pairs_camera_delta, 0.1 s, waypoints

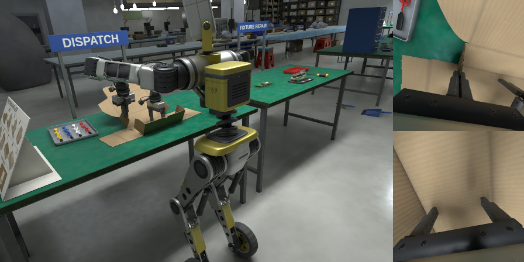R -226 -56 1502, 4 92 40, -71 -25 65, 100. L -388 -86 1419, -3 88 47, 70 -31 64, 3. Base. Camera 552, -4 -92 -40

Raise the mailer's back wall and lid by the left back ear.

R: position x=+0 y=+13 z=+7 rotation rx=+0.0 ry=+1.4 rz=+0.7 grip=-1 | L: position x=+37 y=+40 z=-19 rotation rx=+0.0 ry=+0.7 rz=+0.1 grip=+1 | base forward=+0 left=+0 turn_left=-0.1
